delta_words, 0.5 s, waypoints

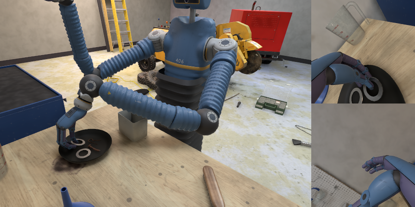R -472 -54 869, 36 -13 -92, -93 6 -37, 116, tips 15 -27 139, 23 111 142, 6 111 142, -11 111 137. L -302 488 594, 1 100 0, 70 0 72, 6, tips 15 -31 144, 24 -52 143, 6 -52 143, -11 -50 137. Camera 512, 2 46 89, 100 -3 0

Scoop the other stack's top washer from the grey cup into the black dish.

R right 0 tipaway 0 L left 2 near 2 tipaway 0 open 2t499501500i500499500m500499501r500499500
